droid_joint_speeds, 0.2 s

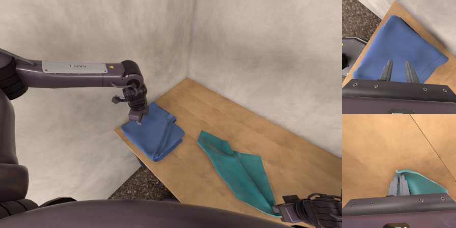R joints 72 114 -120 128 -41 -19 78, 199 -415 804, 10 2 -99, -24 97 0, 4. L joints 103 37 -117 101 -71 -1 57, 500 194 918, 11 9 -99, 99 -9 10, 30. Torso joints 748. Base. Head 6 52. Camera 129 6 1453, 62 6 -78, 10 -100 0

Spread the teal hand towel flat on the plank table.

[-0.02, 0.06, 0.03, -0.03, 0.00, 0.07, -0.07, 1.00, 0.00, 0.00, 0.00, 0.00, 0.00, 0.00, 0.00, 0.73, 0.000, 0.000, 0.000, 0.00, 0.00, 0.00]
